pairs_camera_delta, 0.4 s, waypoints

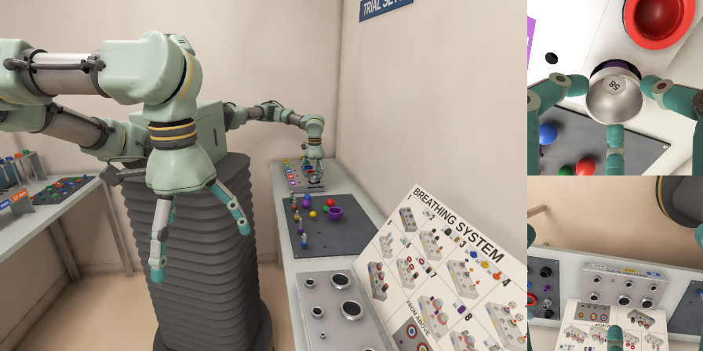R -111 94 425, 5 92 39, 31 -39 87, 142, tips 0 -82 147, 71 41 147, -71 41 147. L 242 -6 1300, 6 92 39, 55 -35 76, 52, tips 0 34 146, 29 -17 146, -30 -17 146. Base. Camera 583, -5 -92 -39

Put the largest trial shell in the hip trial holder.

R: position x=+0 y=+0 z=+0 rotation rx=+0.0 ry=+0.0 rz=+0.0 | L: position x=+2 y=+20 z=+9 rotation rx=+0.0 ry=+0.0 rz=+0.0 grip=-15 thumb thumb_x=+0 thumb_y=-12 thumb_z=-4 index index_x=-15 index_y=+9 index_z=-5 middle middle_x=+15 middle_y=+10 middle_z=-5 | base forward=+0 left=+0 turn_left=+0.0
